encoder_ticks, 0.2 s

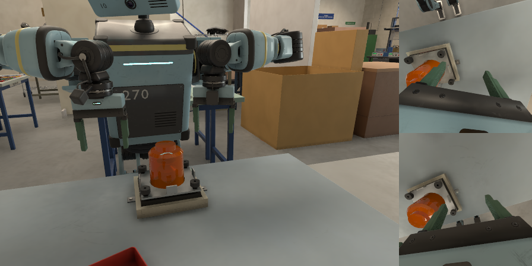R joints 124 36 -99 106 100 -86 76, 467 -151 175, 1 0 -100, -14 -99 0, 88. L joints 122 39 -96 116 -81 88 -129, 420 148 174, 0 0 -100, 42 91 0, 88. Torso joints 459. Base. Camera 1122 -93 404, -91 26 -31, 27 96 -1
3454,2460,917,3250,3184,1074,2918,88,3434,2493,957,3364,1126,3044,578,88,459,0,0,2048

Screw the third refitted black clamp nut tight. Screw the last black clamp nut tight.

3482,2536,939,3313,3210,1031,2715,88,3464,2545,967,3340,1156,3077,574,88,459,0,0,2048
